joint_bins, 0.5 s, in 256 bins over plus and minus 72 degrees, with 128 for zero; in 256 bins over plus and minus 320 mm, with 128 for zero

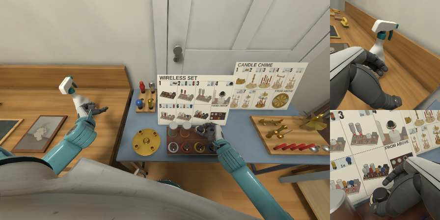R joints 6 29 -40 112 -14 -43 105, 451 -91 81, 36 67 -65, 88 -47 2, 29, tips 15 16 125, 15 76 125, 6 44 74. L joints -31 32 9 136 -27 -67 138, 370 440 181, 85 0 -52, 1 -100 1, 60, tips 15 -9 124, 21 -85 126, 4 -84 126. Torso joints 358. Base. Camera 122 21 626, 58 17 -80, 28 -96 0

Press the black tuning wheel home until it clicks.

139 126 123 136 137 98 114 54 128 130 128 128 126 128 128 128 128 128 128 128 128 128 128 128 160 128 128 128 128 128 128 128 128 128 128 128 128 128
